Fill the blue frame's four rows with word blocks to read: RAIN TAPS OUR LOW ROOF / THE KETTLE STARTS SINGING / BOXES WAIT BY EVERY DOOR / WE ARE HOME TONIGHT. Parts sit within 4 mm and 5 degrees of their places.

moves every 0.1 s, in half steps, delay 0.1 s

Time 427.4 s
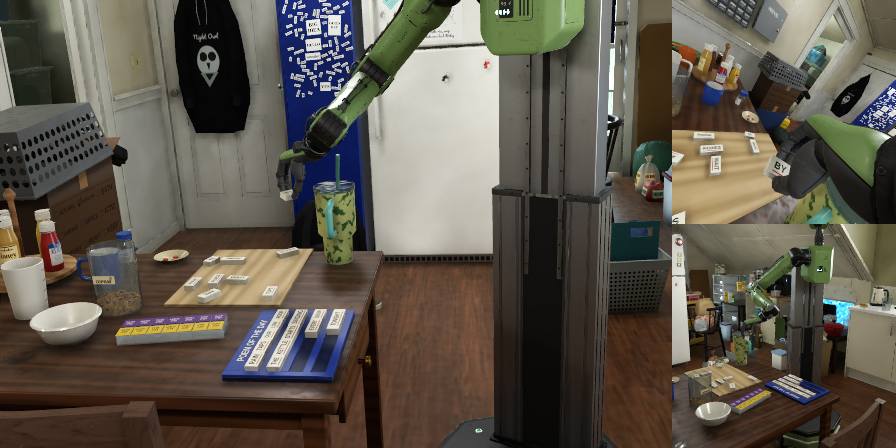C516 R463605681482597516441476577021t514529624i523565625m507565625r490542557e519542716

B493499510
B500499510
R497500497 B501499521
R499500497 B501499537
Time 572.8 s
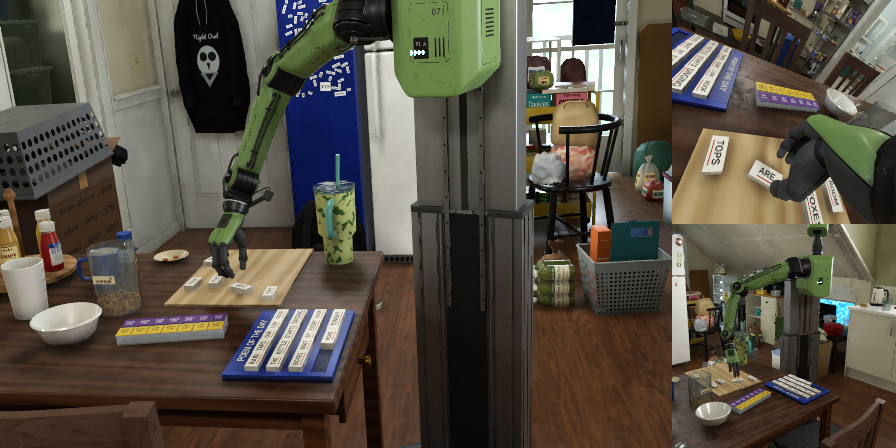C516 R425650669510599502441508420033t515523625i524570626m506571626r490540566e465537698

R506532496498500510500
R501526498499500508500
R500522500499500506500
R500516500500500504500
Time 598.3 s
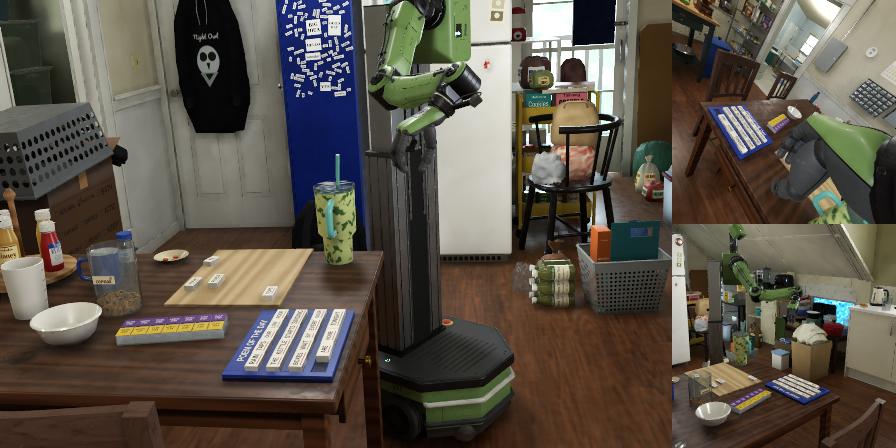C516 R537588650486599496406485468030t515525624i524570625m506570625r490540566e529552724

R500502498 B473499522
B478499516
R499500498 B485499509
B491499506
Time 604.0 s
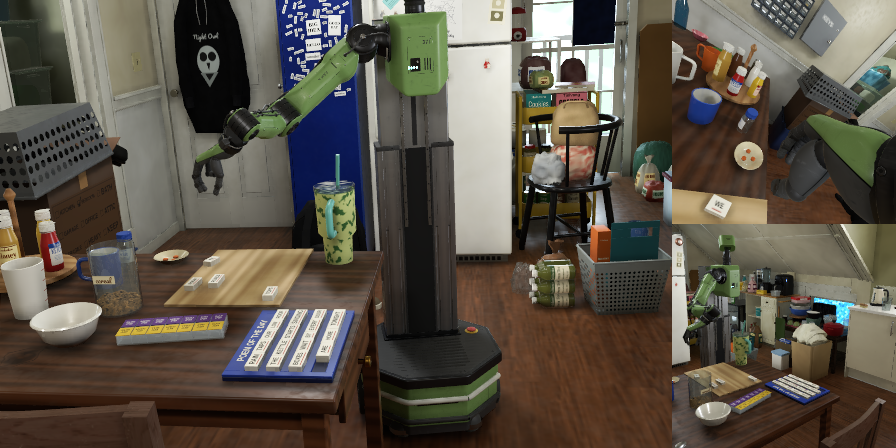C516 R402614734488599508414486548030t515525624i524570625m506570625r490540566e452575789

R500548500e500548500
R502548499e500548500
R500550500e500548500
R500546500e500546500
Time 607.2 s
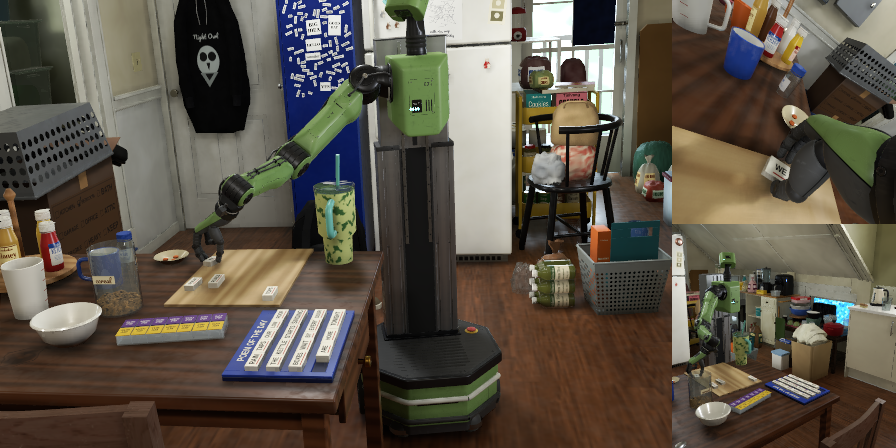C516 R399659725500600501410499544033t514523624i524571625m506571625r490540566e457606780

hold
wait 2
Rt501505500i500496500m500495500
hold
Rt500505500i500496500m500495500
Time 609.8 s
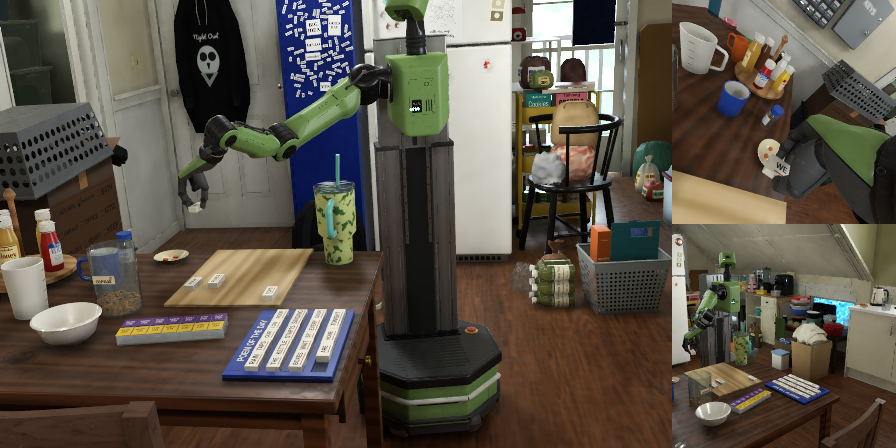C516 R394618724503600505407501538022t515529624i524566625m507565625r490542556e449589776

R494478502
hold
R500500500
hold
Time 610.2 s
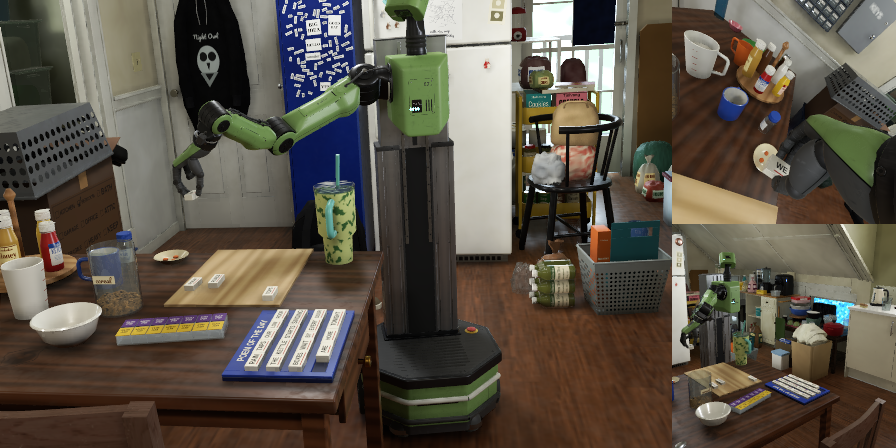C516 R392612725506600505406503535022t515529624i524566625m507565625r490543556e448586775

R501496502
R500486500e500488500
R500472500e500472500
R502458499e500458500
R502448499e500452500
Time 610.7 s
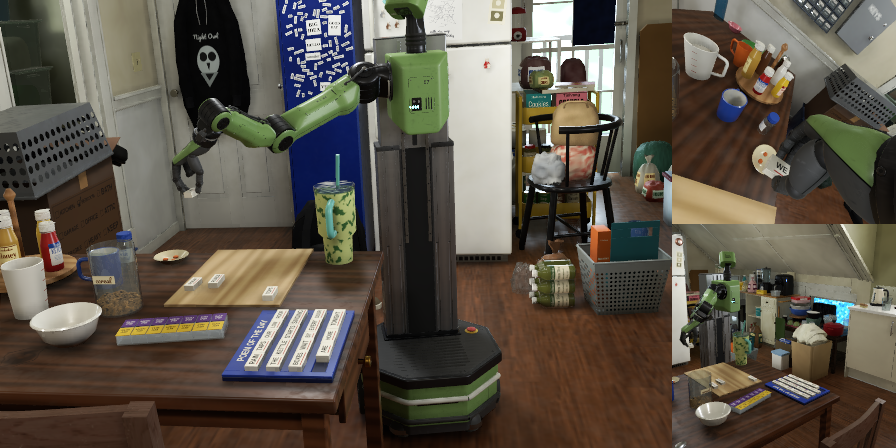C516 R392609725506600506406503535022t515529624i524566625m507565625r490543556e448583775

R502442499e500448500
R500444500e498450501
R500448500e500452500
R500452500e500454500
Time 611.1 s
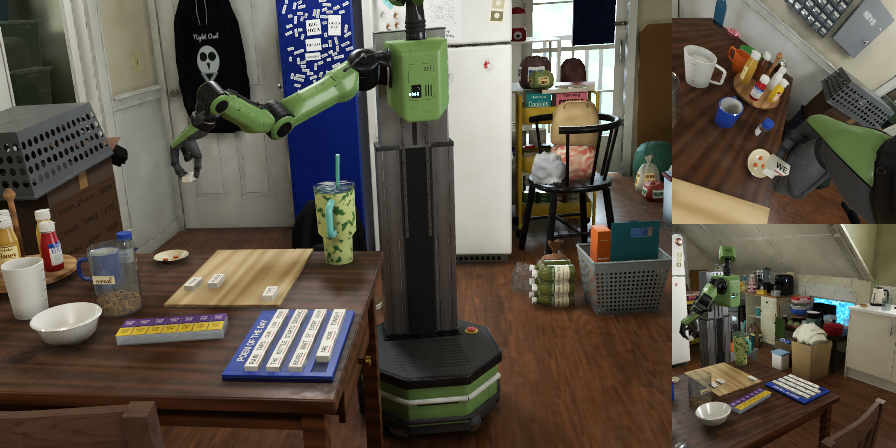C516 R392598725506600505406503535022t515529624i524566625m507565625r490543556e448573775

R500454500e500454500
R500452500e500454500
R502452499e500454500
R502450499e500452500
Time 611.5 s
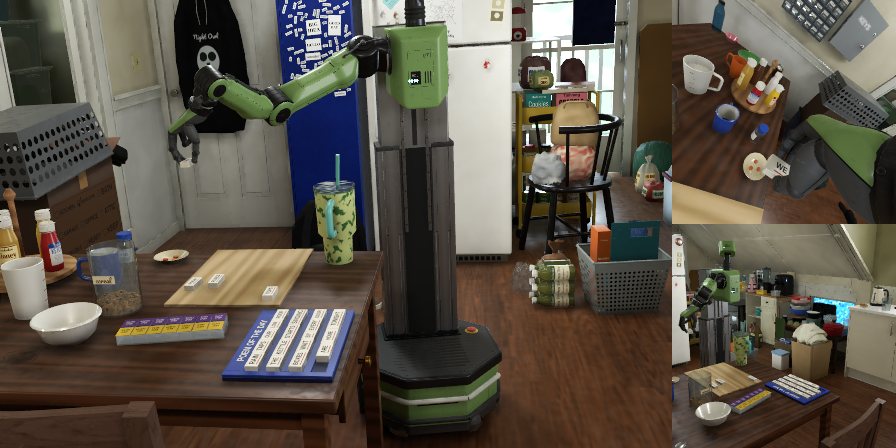C516 R392586725506600505406503535022t515529624i524566625m507565625r490543556e448560775

R500456500e500454500
R500466500e503460500
R500482500e503476500
hold
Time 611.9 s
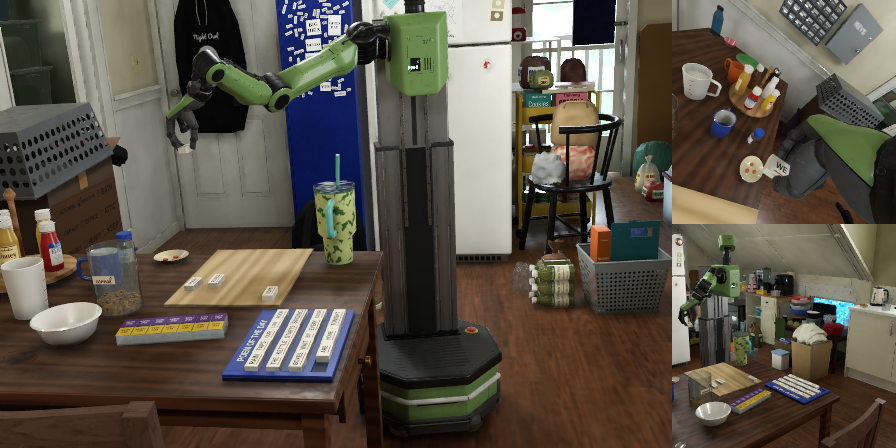C516 R392579725506600506407503535022t515529624i524566625m507565625r490543556e448553775

hold
hold
hold
hold
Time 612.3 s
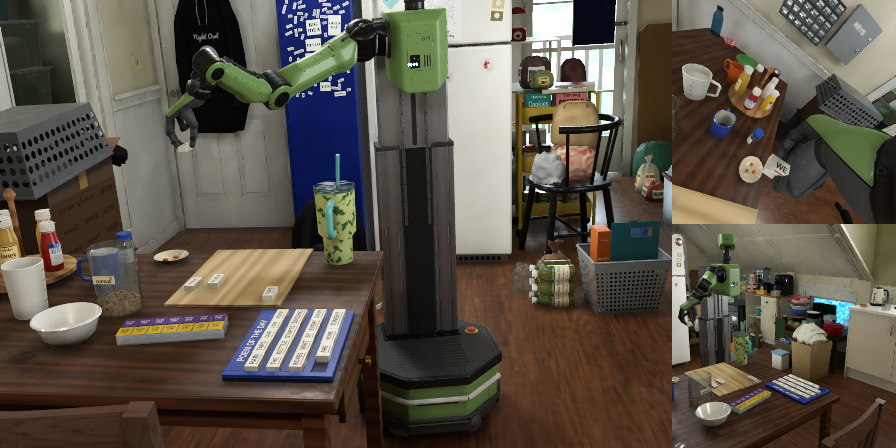C516 R392578725506600506407503535022t515529624i524566625m507565625r490543556e448552775

B500500503
B500500510
B501500521
R503500498 B501500533
B501500544
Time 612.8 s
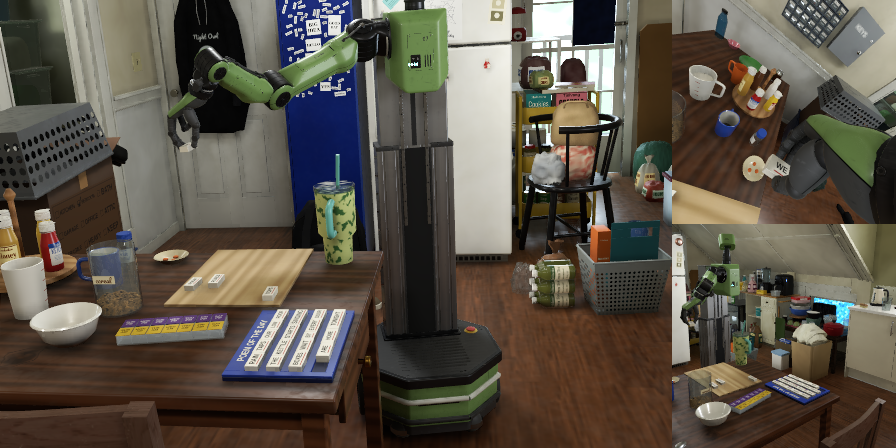C516 R395578721506600506406503533022t515529624i524566625m507565625r490543556e450552772

R505500497 B501500553
R503498498 B502500561
B502500568
B502500574
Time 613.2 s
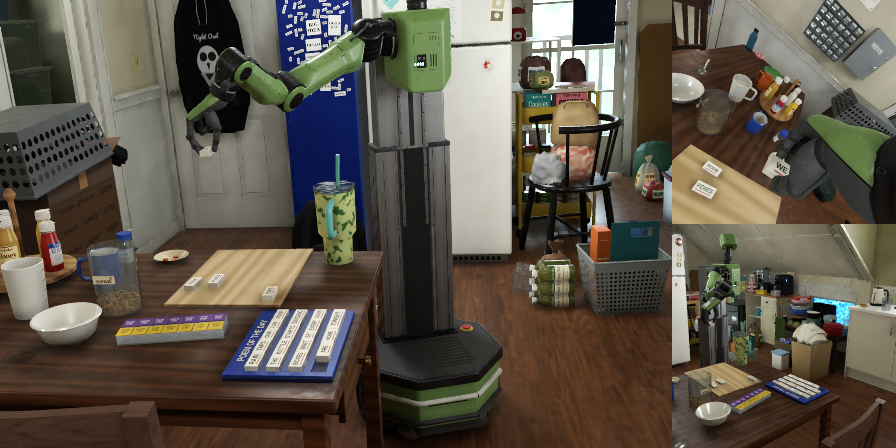C516 R417578695505600506401504517022t515529624i524566625m507565625r490543556e465552752

R504500498 B502500579
B502500582
B502500585
B502500586
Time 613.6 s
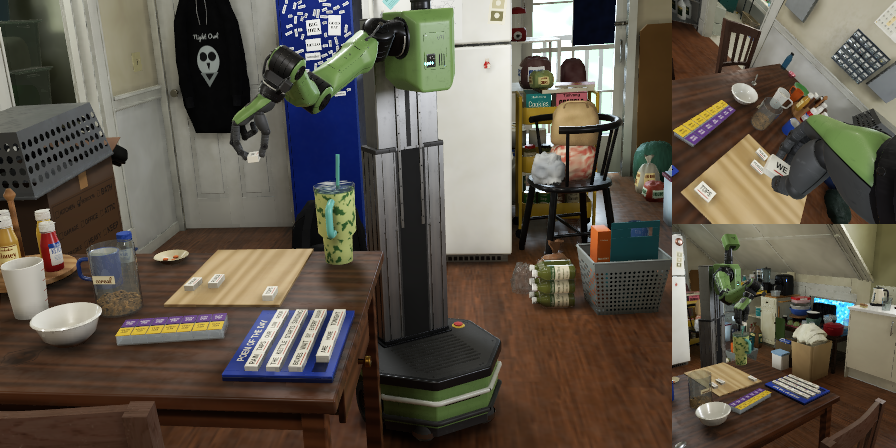C516 R448578669503600507400504497022t515529624i524566625m507565625r490543556e481553737

B502500585
B502500582
B502500578
B502500573
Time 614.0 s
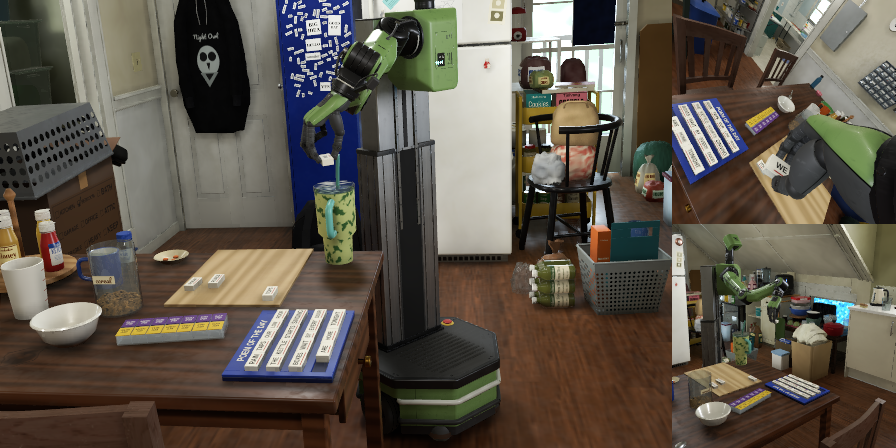C516 R492579647501600508404503473022t515529624i524566625m507565625r490543556e507553721

B502500566
B502500558
R498498500 B501500549
B501500540
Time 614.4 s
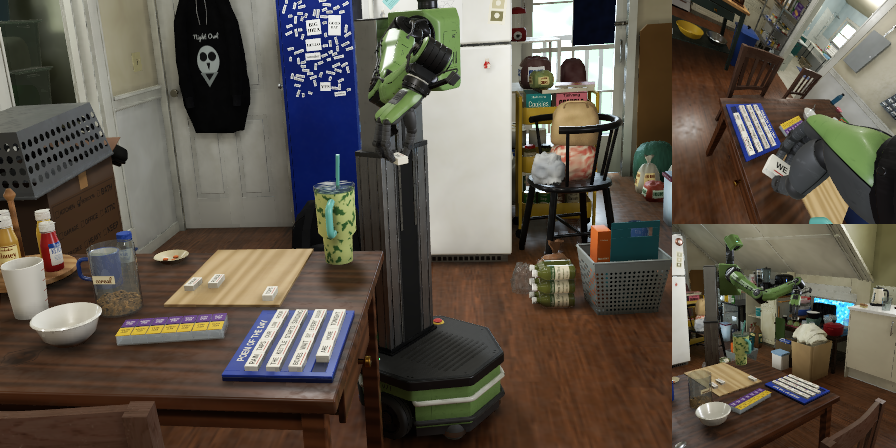C516 R530578638500600508411503455022t515529624i524566625m507565625r490543556e531553713

B501500530
R498498499 B501500519
R498498499
R496498499 B506500497
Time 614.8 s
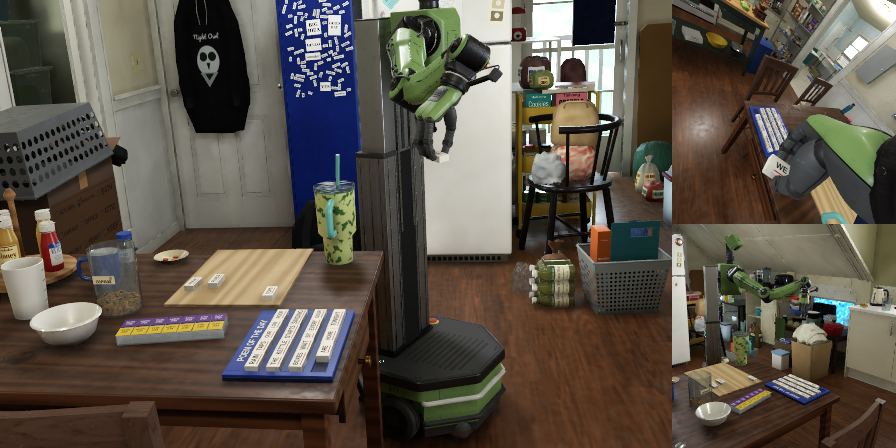C516 R548578635499600508415503447022t515529624i524566625m507565625r490543556e542553710

B516500487
B529499478
R505504495 B541499471
B551499466
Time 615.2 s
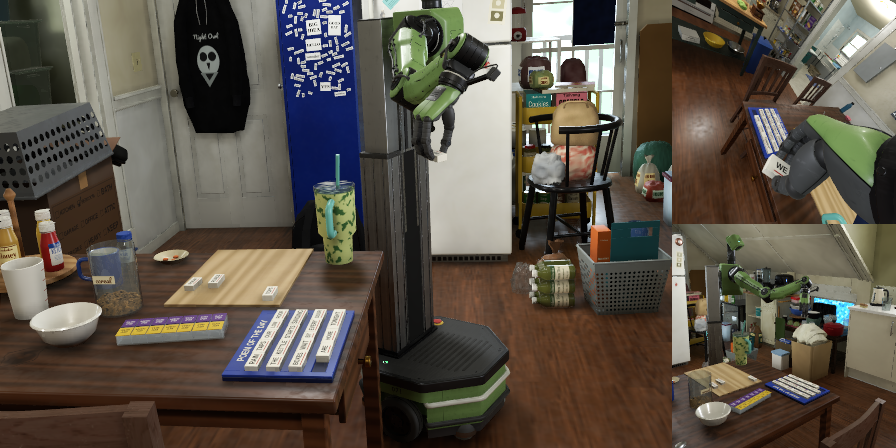C516 R545578632500600508413503451022t515529624i524566625m507565625r490543556e544552705

B559498461
R500500500 B564497454
B568497451
B569497451
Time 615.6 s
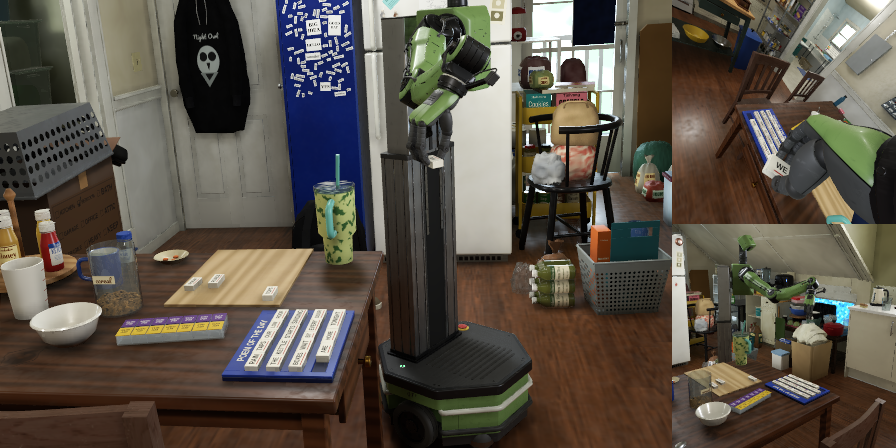C516 R540578619500600508408503462022t515529624i524566625m507565625r490543556e547552692

R500502498 B569497452
B566497453
B560498457
B553498462
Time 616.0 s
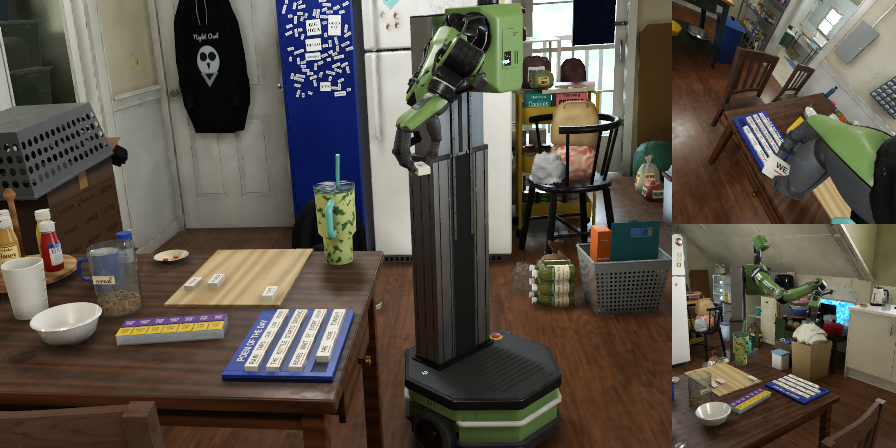C516 R534578607501600508404503473022t515529624i524566625m507565625r490543556e549552681

B543498469
B533499476
R500498504 B521499486
R502496504
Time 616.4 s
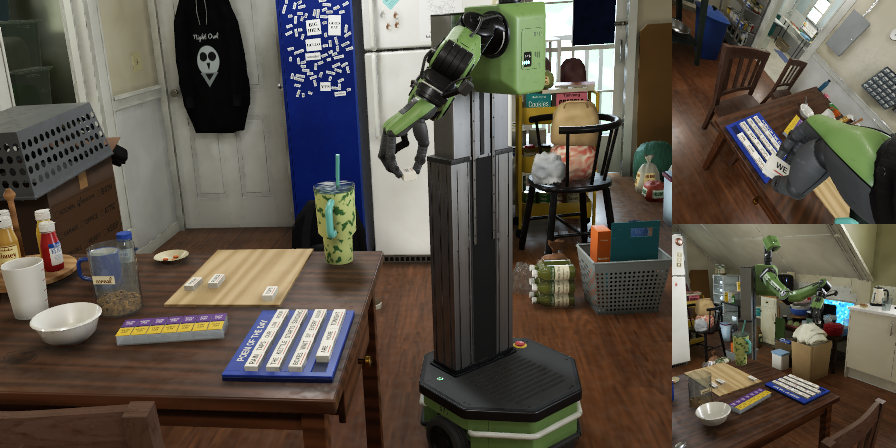C516 R527579599502600508402503483022t515529624i524566625m507565625r490543556e550552671

hold
hold
hold
hold
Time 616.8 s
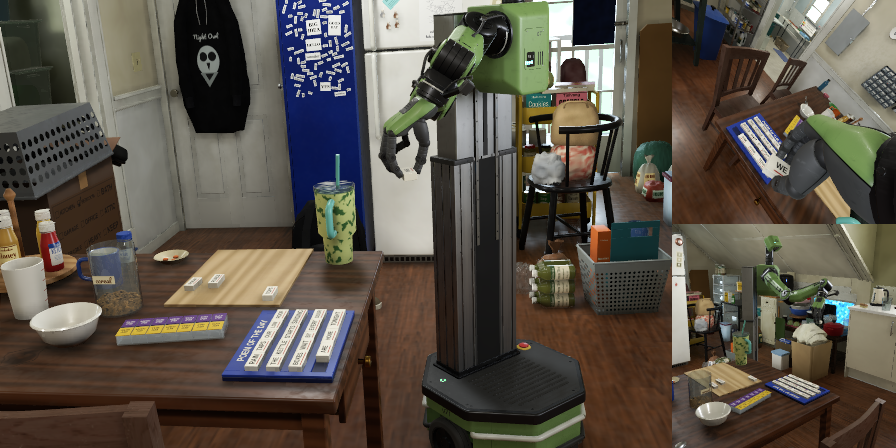C516 R527578598502600508402503483022t515529624i524566625m507565625r490543556e550552670

hold
Rt502511497i499494498
hold
hold
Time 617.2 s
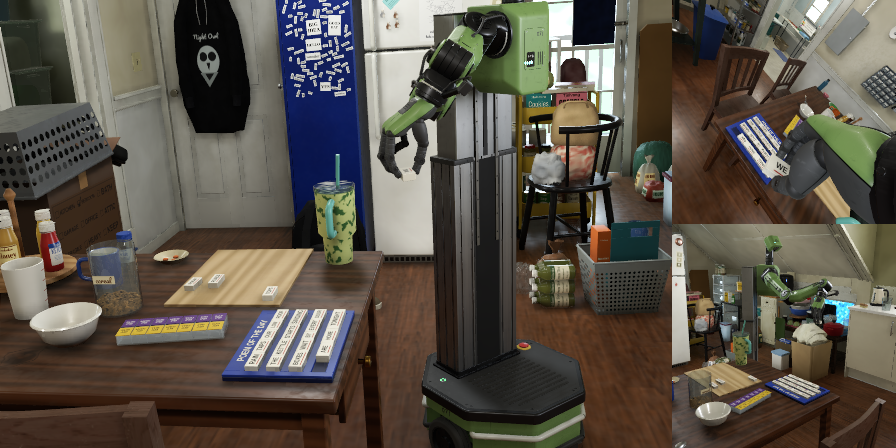C516 R527578598502600508401503483022t515529624i524565625m507565625r490543556e550552670

hold
hold
B502500498
B509500494
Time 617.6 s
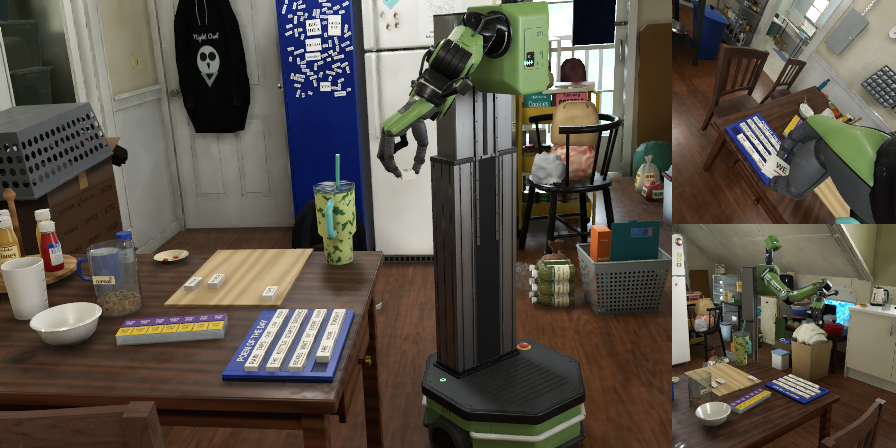C516 R527578598502600508401503483022t516528624i524565625m507564625r490543556e550552670

B518500487
B529500481
B539499476
R501502496 B548499470
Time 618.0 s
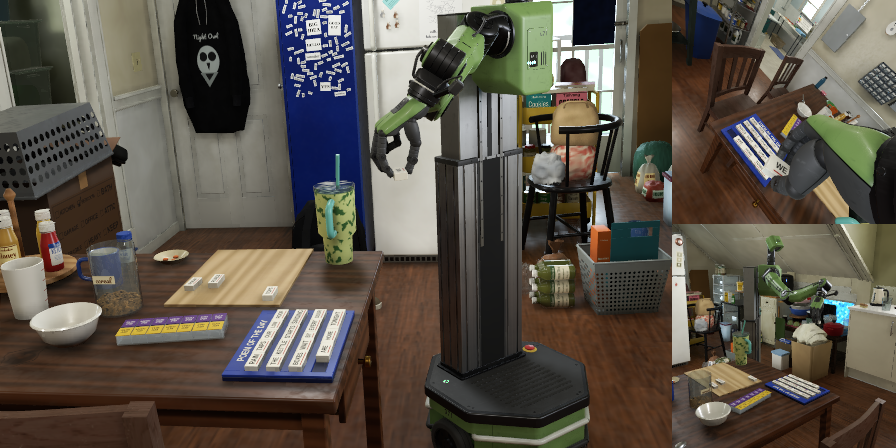C516 R523578597502600507401503487022t516528624i524565625m507564625r490543556e549552667

B554499464
Rt500512497i500495499m499494498 B560498459
R498500500 B566498452
B570497449
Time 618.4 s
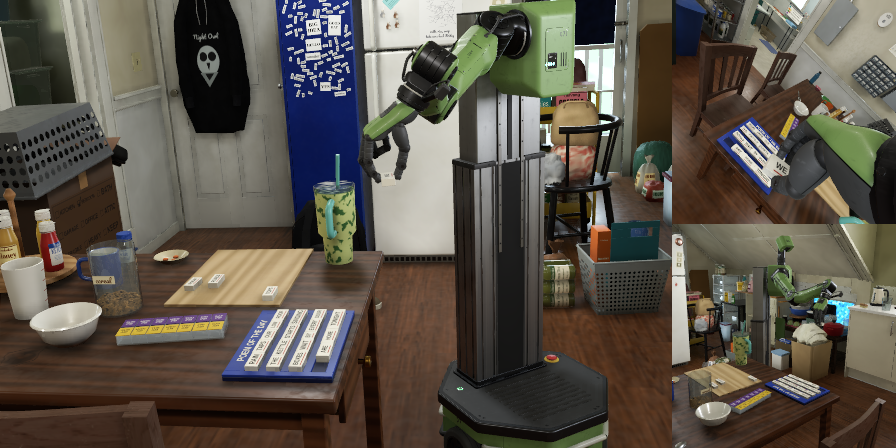C516 R515578588503600507400503497022t516528624i524565625m506564625r490543556e548552655

B573497447
B573496446
B573497447
B570497449
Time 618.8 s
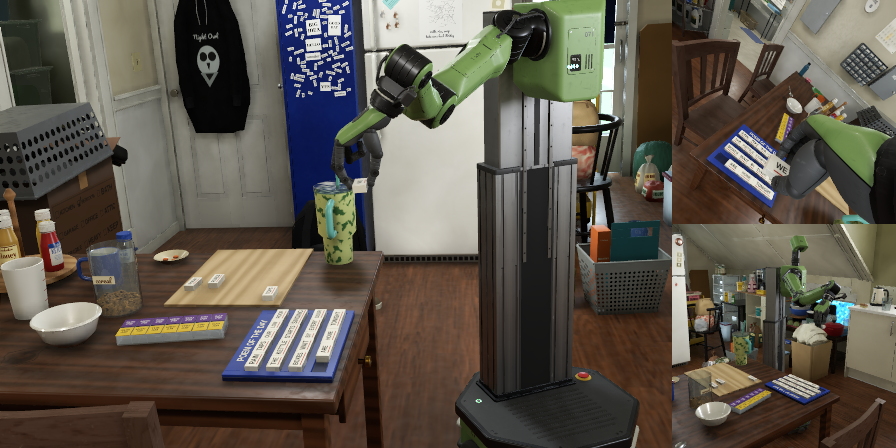C516 R502578579504600507401503512022t516528624i524565625m506565625r490543556e545552640

B567497452
B562497454
B556498459
B549498465
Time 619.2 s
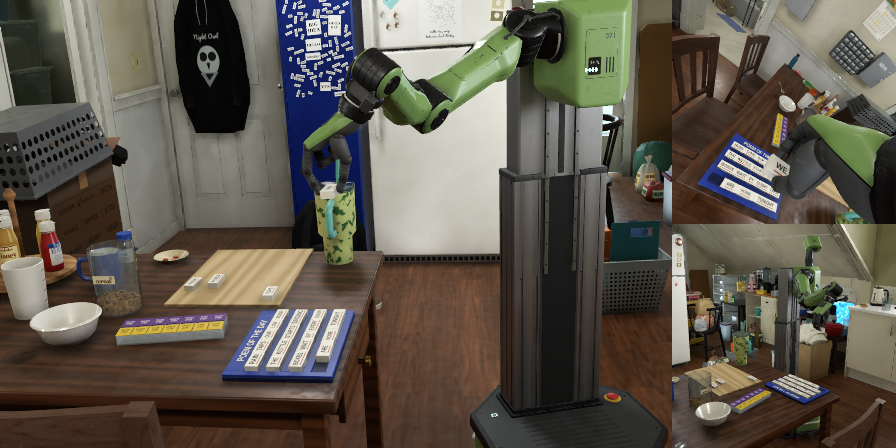C516 R488578572505600506404503526022t516528624i524565625m506565625r490543556e539552627

B540498471
R502498503 B531499478
R502498503 B521499486
R504498502 B511499493
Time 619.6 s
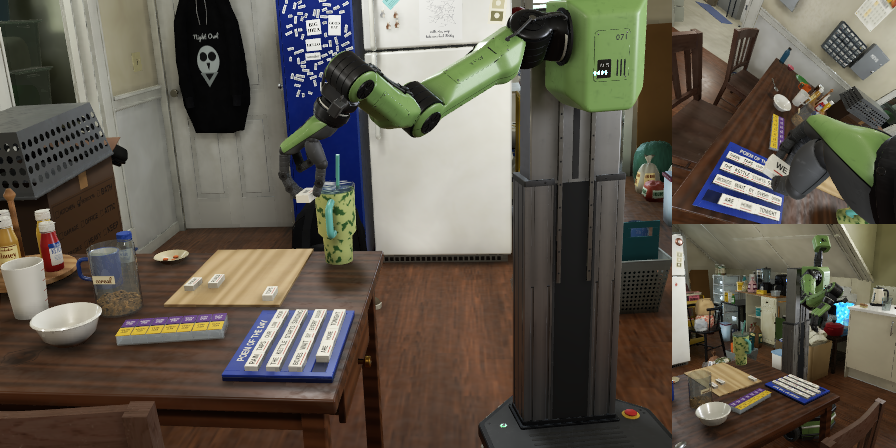C516 R479578568506600506406503535022t516528624i524565625m506565625r490543556e534552619

hold
hold
hold
hold
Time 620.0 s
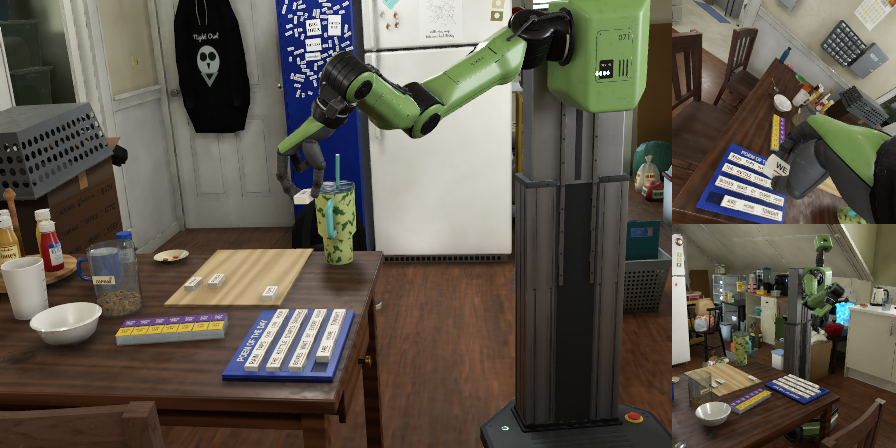C516 R478578567506600506407503536022t516528624i524565625m506565625r490543556e534552617

hold
hold
hold
hold
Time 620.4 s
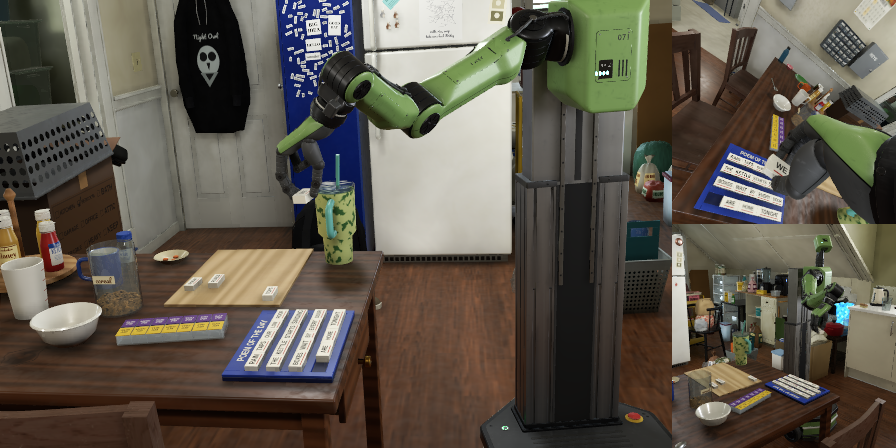C516 R478578568506600506407503536022t516528624i524565625m506565625r490543556e534552618

hold
hold
B500500500
R500508500t500511497e500508500
R500520500e500520500
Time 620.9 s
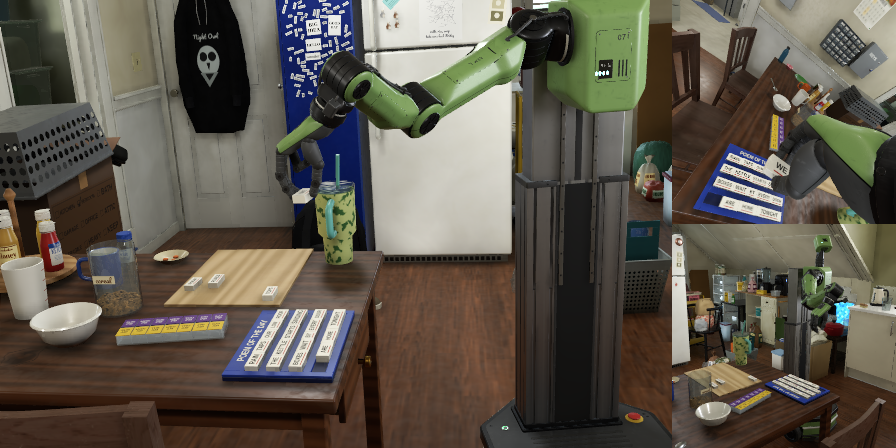C516 R478578568506600506407503536022t516528624i524565625m506565625r490543556e534552618

R501534502e500534500
R500546500e500544500
R500556500e501550502
R502554499e500550500
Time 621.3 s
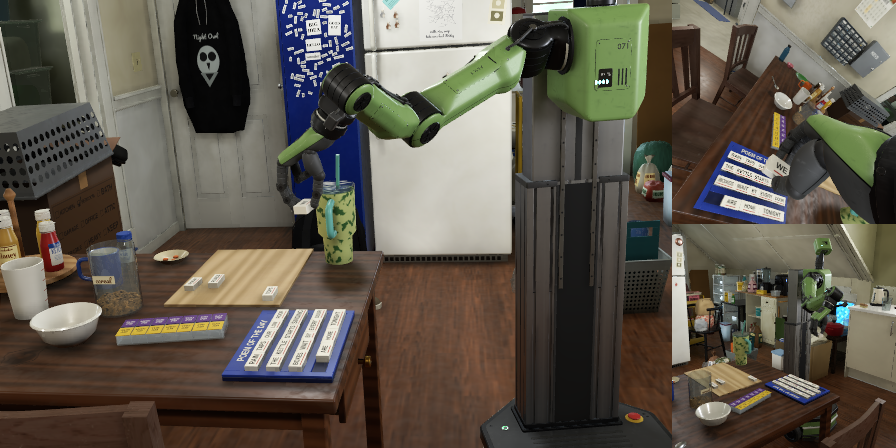C516 R478585568506600506407503536022t515528624i524565625m506565625r490543556e534559618

R503550500e500548500
R501546502e500546500
R501548502e500548500
R501548502e500548500
